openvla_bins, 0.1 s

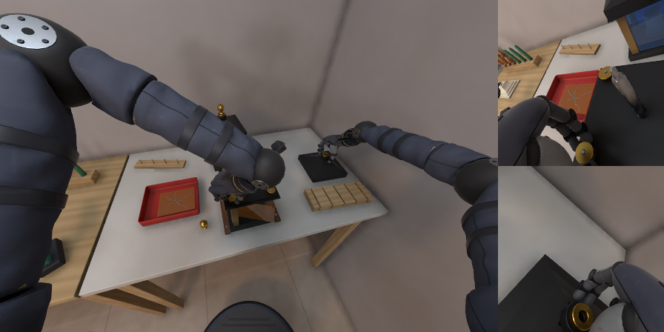R 352 -46 777, 2 70 71, -27 -68 68, 47, tips 15 16 124, 24 77 126, 7 78 125, -10 40 66, -22 39 60. L -49 92 492, 1 70 71, 83 39 -40, 17, tips 15 -30 124, 24 -62 125, 6 -62 125, -10 -43 56, -22 -42 51. Base. Head 0 45. Camera 590, 0 -71 -70

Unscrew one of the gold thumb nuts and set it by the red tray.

128 128 128 128 128 128 125 128 128 128 128 128 128 128 128 128 128 128 128 128 128 128 128 128 128 126 101 103 7 128 128 128 128 128 128 128 128 128 128 128 128 128 128 128 128 128 128 128 128
